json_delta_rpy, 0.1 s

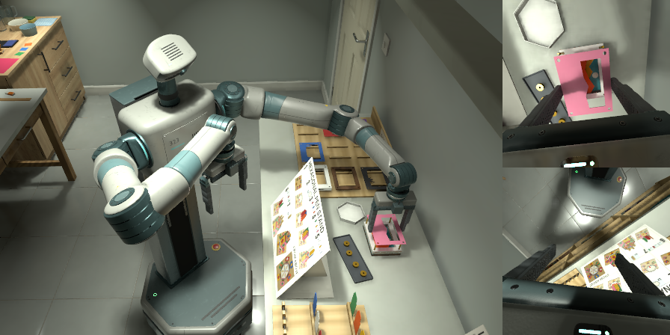R 359 -45 337, 0 0 -100, 0 100 0, 128. L 703 399 90, 0 0 -100, 70 72 1, 104. Base. Camera 1036 -586 1227, -54 52 -67, 71 71 -3

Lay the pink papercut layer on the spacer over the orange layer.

{"left": {"position": {"x": -1.1, "y": 2.0, "z": -0.1}, "grip": 0.78}}
